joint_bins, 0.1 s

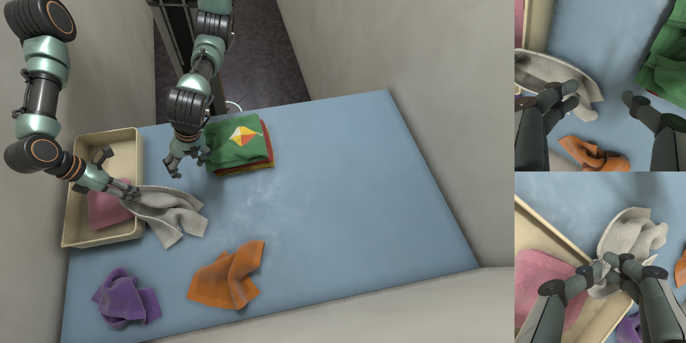R joints 45 -12 38 14 -81 -56, 616 -20 106, -1 39 -92, 47 82 34, 0, tips 0 -5 145, 12 11 146, -12 12 146. L joints 18 -7 89 5 -98 -51, 542 142 131, 14 -21 -97, -57 78 -26, 52, tips 0 35 146, 12 -34 147, -12 -34 147. Torso joints 801. Base. Camera 819 357 760, -40 -3 -92, -6 100 0

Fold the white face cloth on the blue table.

128 128 128 128 128 128 0 128 128 128 128 128 128 128 128 128 132 128 119 126 131 116 90 128 128 127 128 128 128 128 127 127 128 128 128 128
